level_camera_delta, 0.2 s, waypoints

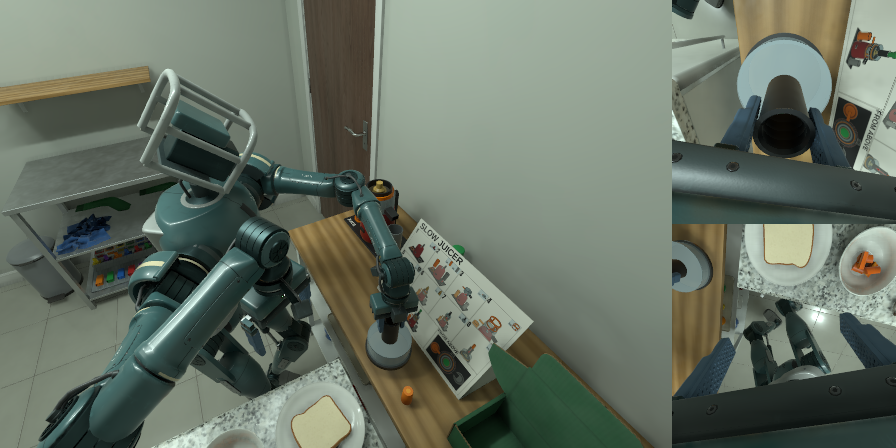R -117 534 347, 0 100 -1, -61 0 -80, 110. L 117 781 497, 0 100 0, 98 0 22, 47. Base. Camera 939, -2 65 76, 100 4 0

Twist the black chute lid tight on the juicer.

R500500500 L490469507500497500483 B500500500
